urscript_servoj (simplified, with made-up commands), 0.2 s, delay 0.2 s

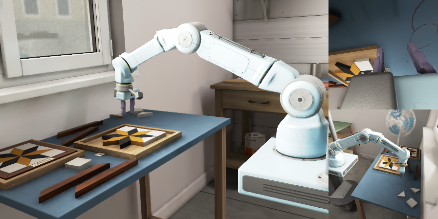R joints -3 58 -5 56 -14 71 -23, 755 12 846, 10 0 -100, 3 -100 0, 49. Torso joints 441. Camera -136 1040 1146, 54 -81 -22, -84 -55 -4
servoj([-0.0558, 1.0133, -0.0921, 0.9820, -0.2515, 1.2349, -0.4020])
rq_move(82)
set_torso([0.441])

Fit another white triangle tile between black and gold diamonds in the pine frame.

servoj([0.0556, 1.1580, -0.0424, 0.7151, -0.1757, 1.0423, -0.4366])
